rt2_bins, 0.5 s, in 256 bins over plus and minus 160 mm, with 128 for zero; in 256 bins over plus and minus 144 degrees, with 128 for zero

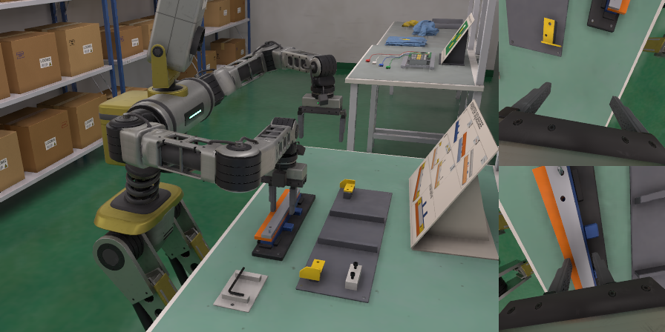R 351 -17 46, 0 0 -100, 100 -2 0, 38. L 387 292 144, 0 0 -100, -100 2 0, 110. Base. Camera 652 -1183 650, -29 88 -38, 95 31 -1

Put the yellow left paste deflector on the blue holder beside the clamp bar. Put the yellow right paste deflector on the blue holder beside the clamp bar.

0 137 114 158 128 128 128 166 157 104 119 128 128 128 107 128 128 128
